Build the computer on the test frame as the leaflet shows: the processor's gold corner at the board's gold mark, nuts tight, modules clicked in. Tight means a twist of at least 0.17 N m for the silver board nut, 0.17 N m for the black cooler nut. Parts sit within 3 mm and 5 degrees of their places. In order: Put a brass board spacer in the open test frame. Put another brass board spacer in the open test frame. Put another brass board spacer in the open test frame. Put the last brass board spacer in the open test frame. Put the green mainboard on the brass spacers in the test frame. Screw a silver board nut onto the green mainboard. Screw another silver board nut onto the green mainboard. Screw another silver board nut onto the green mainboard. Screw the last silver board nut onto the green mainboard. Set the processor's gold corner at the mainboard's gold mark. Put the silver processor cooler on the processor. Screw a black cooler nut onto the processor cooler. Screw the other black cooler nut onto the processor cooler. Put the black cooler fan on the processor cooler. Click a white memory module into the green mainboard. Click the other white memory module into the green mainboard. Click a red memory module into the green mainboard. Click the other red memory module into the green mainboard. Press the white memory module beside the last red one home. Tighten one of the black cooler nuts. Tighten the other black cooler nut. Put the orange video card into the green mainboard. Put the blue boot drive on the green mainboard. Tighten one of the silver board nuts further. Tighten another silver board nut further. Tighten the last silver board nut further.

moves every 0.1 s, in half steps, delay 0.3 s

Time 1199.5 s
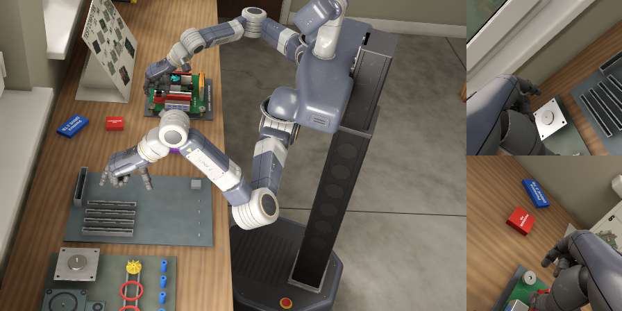C542 R471802661498600502402498479024t515520625i515574625m506544574r490540566l479539560e552758723 L465764506499600499600501500072t515513623i515394623m506457574r490460566l479461559e547764495

R547488505501466502500e536502524
R547492505503466501500
R548496504503466501500
R548498504501466502500
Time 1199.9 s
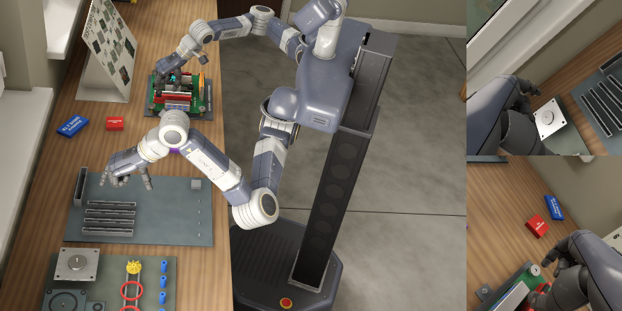C542 R480798662496600502411497454024t515520625i515574625m506544574r490540566l479539560e560759729 L464764506499600499600501500072t515513623i515394623m506457574r490460566l479461559e547764495

R548498504502464503500
R549500505503464501500
R549500505503466501500
R548498504503466501500e524508510
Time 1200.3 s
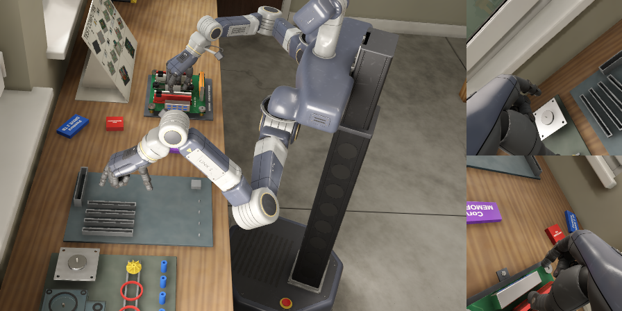C542 R490797663493600503427497432024t515520625i515574625m506544574r490540566l479539560e567762733 L464764506499600499600501500072t515513623i515394623m506457574r490460566l479461559e548764495

R548500504503466501500e524506510
R547500505501466502500
R547502505501466502500
R547508505503466501500
